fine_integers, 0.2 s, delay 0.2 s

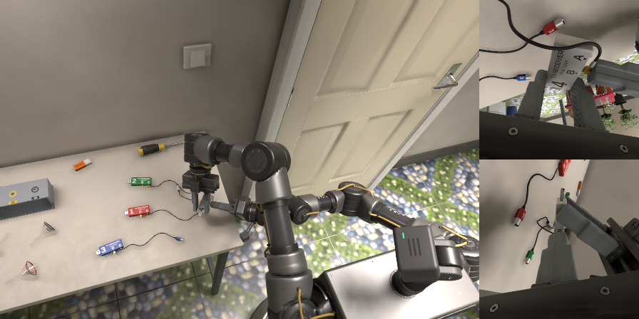R 485 326 76, 57 76 -31, -8 42 90, 0. L 485 372 74, -58 11 -81, -56 -78 30, 29. Camera -25 539 1192, 49 -26 -83, -31 -95 11
48484,32649,7577,3484,21474,14072,0,48528,37248,7377,27097,-10057,-9323,2917

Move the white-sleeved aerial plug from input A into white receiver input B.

49226,33519,7059,3150,21452,13966,0,48260,36858,7446,26837,-10259,-9346,74
